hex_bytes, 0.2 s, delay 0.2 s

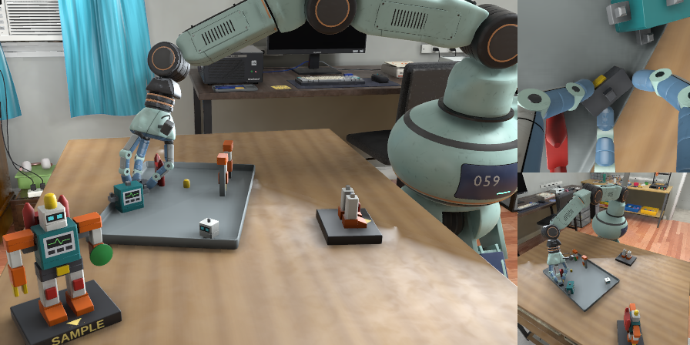R -241 396 1019, -22 91 -34, -97 -20 10, 37, tips 0 -19 147, 34 20 147, -17 12 148. Base. Camera 423, 0 35 94, 100 -1 0

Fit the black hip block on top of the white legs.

87F81E6EE8078037F3D88800800800800800800800800800800800800
